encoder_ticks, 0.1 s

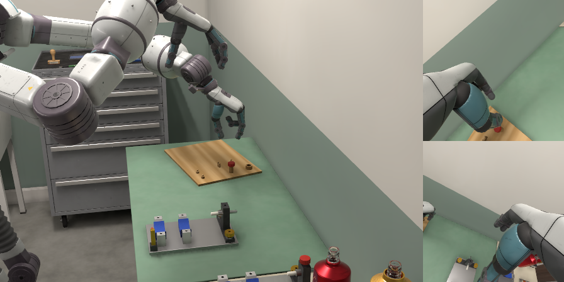R joints 88 37 -50 110 54 -105 54, 700 -123 523, 0 0 -100, 100 0 0, 119, tips 21 -14 152, 30 130 154, 6 130 155. L joints 86 44 -86 90 51 -55 48, 815 181 189, 0 1 -100, -99 16 0, 22, tips 21 -29 153, 22 -87 155, 9 -55 93. Torso joints 545. Camera 699 -1644 892, 3 93 -37, 100 -3 -2
3054,2468,1475,3296,2665,859,2663,119,21,-14,152,30,130,154,6,130,155,3025,2544,1066,3076,2626,1420,2598,22,21,-29,153,22,-87,155,9,-55,93,545

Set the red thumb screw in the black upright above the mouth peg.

3053,2468,1475,3295,2665,859,2663,119,21,-14,152,30,130,154,6,130,155,2996,2553,1064,3053,2564,1414,2683,22,21,-29,153,22,-87,155,9,-54,94,545
